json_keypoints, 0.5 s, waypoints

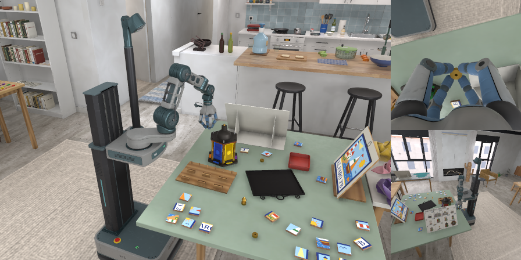R 342 424 913, 5 0 -100, 83 56 4, 21, tips 0 -19 156, 20 0 156, 0 20 156, -20 0 157. Base. Camera 950 -1283 1801, -34 82 -45, 92 38 0
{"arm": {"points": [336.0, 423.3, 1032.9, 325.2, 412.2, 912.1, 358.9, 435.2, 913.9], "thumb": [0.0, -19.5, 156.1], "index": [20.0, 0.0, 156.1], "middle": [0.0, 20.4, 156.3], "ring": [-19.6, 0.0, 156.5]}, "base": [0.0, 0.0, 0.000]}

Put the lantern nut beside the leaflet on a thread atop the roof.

{"arm": {"points": [380.2, 298.7, 1136.1, 370.9, 290.0, 1016.0, 390.1, 307.6, 1016.1], "thumb": [0.0, -12.6, 153.2], "index": [7.9, 0.0, 150.0], "middle": [0.0, 7.6, 150.5], "ring": [-6.7, 0.0, 149.9]}, "base": [0.1, 0.0, 0.000]}
